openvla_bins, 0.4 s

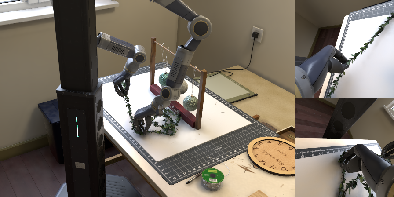R -24 148 1713, -3 86 52, -98 -13 16, 5, tips 15 37 125, 21 59 127, 4 56 125, -13 50 122, -27 52 109. L -116 -28 1881, 15 87 47, 97 -3 -26, 0, tips 15 -41 124, 22 -52 126, 6 -52 126, -12 -47 122, -28 -49 109. Camera 1088, 3 -86 -51

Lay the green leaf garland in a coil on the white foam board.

131 129 126 128 113 118 0 128 128 128 128 128 128 128 128 128 128 128 128 128 128 128 132 131 125 128 128 129 0 128 128 128 128 128 128 128 128 128 128 128 128 128 128 128
